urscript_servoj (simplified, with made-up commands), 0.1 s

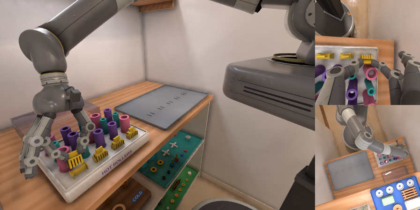R joints -28 66 49 82 -48 69 -56, 299 545 110, -38 2 -93, -36 92 17, 19, tips 0 -23 176, 30 95 176, 0 19 178, -30 94 176. Torso joints 862. Base. Camera -97 494 392, 79 -44 -43, -49 -87 -2
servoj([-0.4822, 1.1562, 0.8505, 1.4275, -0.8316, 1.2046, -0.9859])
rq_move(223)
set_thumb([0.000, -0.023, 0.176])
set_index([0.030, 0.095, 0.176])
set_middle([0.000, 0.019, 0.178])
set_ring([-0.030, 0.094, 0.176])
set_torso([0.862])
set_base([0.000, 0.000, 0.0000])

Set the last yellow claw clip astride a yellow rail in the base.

servoj([-0.4841, 1.1564, 0.8452, 1.4348, -0.8351, 1.1901, -0.9757])
rq_move(248)
set_thumb([0.000, -0.015, 0.173])
set_middle([0.000, 0.007, 0.174])
set_base([0.000, 0.000, 0.0004])
